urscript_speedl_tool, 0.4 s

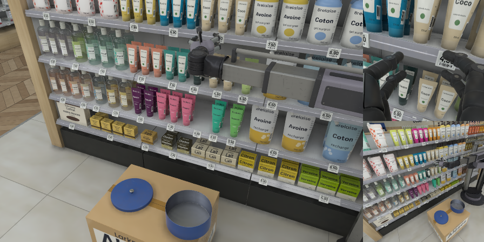R 102 384 1197, 19 0 98, 96 -20 -19, 62, tips 18 -39 146, 18 39 147, -18 39 147, -18 -39 147. Camera 1353, 0 55 84, 100 0 0

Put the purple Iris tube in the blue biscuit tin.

speedl(in_tool([-0.077, 0.075, -0.012, -0.43, -0.32, 0.44]), a=5)
rq_move(130)
set_thumb([0.000, 0.000, 0.000])
set_index([0.000, 0.000, 0.000])
set_middle([0.000, 0.000, 0.000])
set_ring([0.000, 0.000, 0.000])
